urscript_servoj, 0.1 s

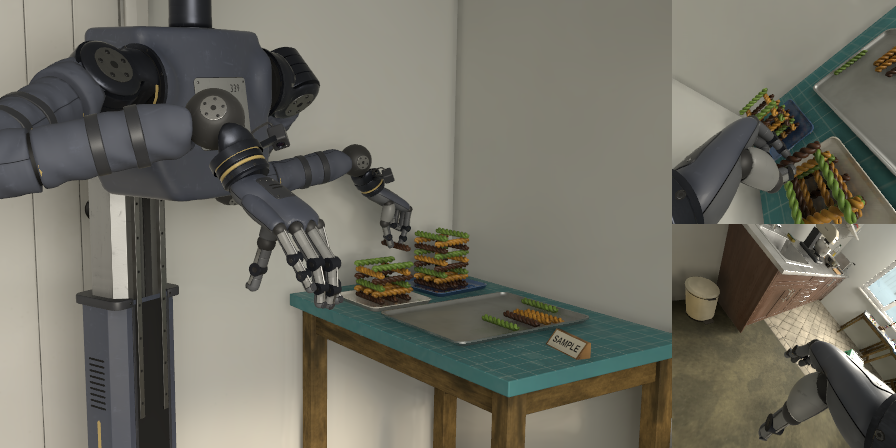R joints 37 69 -36 125 -129 76 -133, 490 -307 283, 0 0 -100, 100 0 0, 96, tips 15 -12 123, 21 106 124, 4 106 125, -13 107 122, -28 104 102. L joints -48 16 79 100 48 -61 5, 25 708 137, 0 0 -100, -39 -92 0, 4, tips 15 -33 124, 16 -58 126, 7 -45 63, -10 -42 56, -22 -42 51. Torso joints 790. Base. Camera 1151 -1181 541, -56 81 -16, 82 57 0
servoj([0.6509, 1.2017, -0.6252, 2.1814, -2.2442, 1.3316, -2.3256]) # right
rq_move(0) # right
set_thumb([0.015, -0.012, 0.123]) # right
set_index([0.021, 0.106, 0.124]) # right
set_middle([0.004, 0.106, 0.125]) # right
set_ring([-0.013, 0.107, 0.122]) # right
set_little([-0.028, 0.104, 0.102]) # right
servoj([-0.8366, 0.2864, 1.3702, 1.7405, 0.8369, -1.0733, 0.0858]) # left
rq_move(246) # left
set_thumb([0.015, -0.033, 0.124]) # left
set_index([0.016, -0.058, 0.126]) # left
set_middle([0.007, -0.045, 0.063]) # left
set_ring([-0.010, -0.042, 0.056]) # left
set_little([-0.022, -0.042, 0.051]) # left
set_torso([0.790])
set_base([0.000, 0.000, 0.0000])

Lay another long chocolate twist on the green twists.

servoj([-0.8358, 0.2877, 1.3676, 1.7423, 0.8324, -1.0747, 0.0910]) # left
rq_move(255) # left
set_thumb([0.017, -0.044, 0.121]) # left
set_index([0.018, -0.046, 0.122]) # left
set_middle([0.007, -0.045, 0.062]) # left
set_ring([-0.010, -0.042, 0.057]) # left
set_little([-0.022, -0.042, 0.050]) # left
set_base([0.000, 0.000, -0.0004])
